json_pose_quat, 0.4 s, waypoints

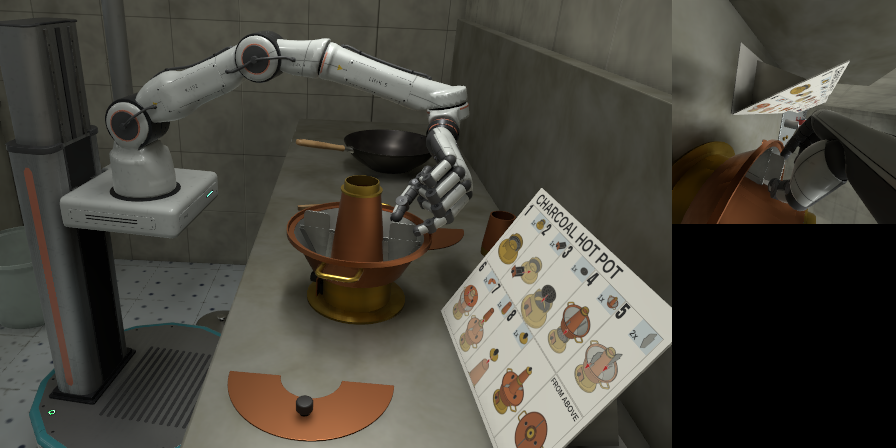R 728 -252 178, -60 -54 -59, 70 -71 -6, 22, tips 22 36 177, 21 98 178, 9 61 105, -14 57 94, -30 55 85. Base. Camera 722 -1215 593, -13 90 -41, 99 16 4
{"arm": {"position": [0.728, -0.252, 0.178], "rotation": [0.146, 0.820, 0.350, -0.429], "gripper": 0.022, "thumb": [0.022, 0.036, 0.177], "index": [0.021, 0.098, 0.178], "middle": [0.009, 0.061, 0.105], "ring": [-0.014, 0.057, 0.094], "little": [-0.030, 0.055, 0.085]}, "base": [0.000, 0.000, 0.000]}

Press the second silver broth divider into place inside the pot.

{"arm": {"position": [0.733, -0.255, 0.193], "thumb": [0.021, 0.035, 0.176], "index": [0.021, 0.097, 0.178], "middle": [0.009, 0.062, 0.105], "ring": [-0.014, 0.058, 0.093]}}
